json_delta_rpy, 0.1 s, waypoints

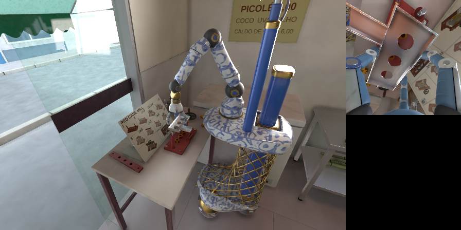R 369 211 161, 2 0 -100, 100 0 2, 91, tips 0 -64 146, 40 25 147, -42 27 147. Base. Camera -50 1011 772, 41 -74 -53, -89 -46 -4

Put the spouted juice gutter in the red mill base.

{"arm": {"position": {"x": 0.3, "y": -0.1, "z": -4.7}, "rotation": {"roll": 0.0, "pitch": 0.1, "yaw": 0.0}, "grip": 0.53, "thumb": {"thumb_x": 0.0, "thumb_y": 30.9, "thumb_z": -2.3}, "index": {"index_x": -18.0, "index_y": -21.0, "index_z": -6.0}, "middle": {"middle_x": 24.5, "middle_y": -24.1, "middle_z": -8.0}}, "base": {"forward": 0.1, "left": 0.0, "turn_left": 0.0}}
